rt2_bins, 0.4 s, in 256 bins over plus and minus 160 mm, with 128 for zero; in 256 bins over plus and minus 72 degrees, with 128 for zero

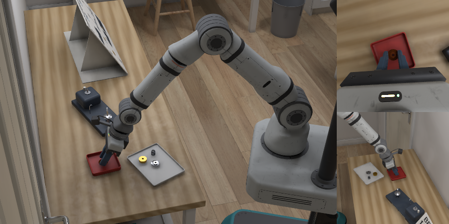R 657 194 24, 41 14 -90, 31 -95 0, 25. Camera 166 1500 1356, 16 -76 -63, -98 -21 1

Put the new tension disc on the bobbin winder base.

0 120 126 157 128 128 128 198
